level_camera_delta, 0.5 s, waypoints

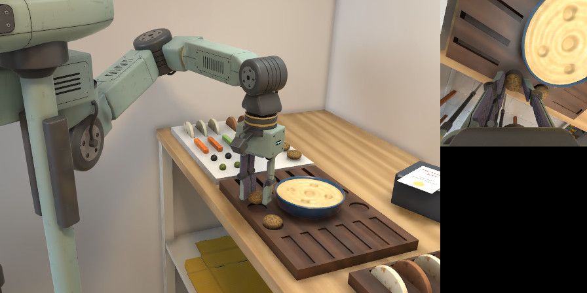R 85 459 877, 0 100 0, 78 0 -62, 34. Base. Camera 517, 1 38 93, 100 -2 0

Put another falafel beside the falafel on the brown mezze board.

R501513500500499501498 B499500500
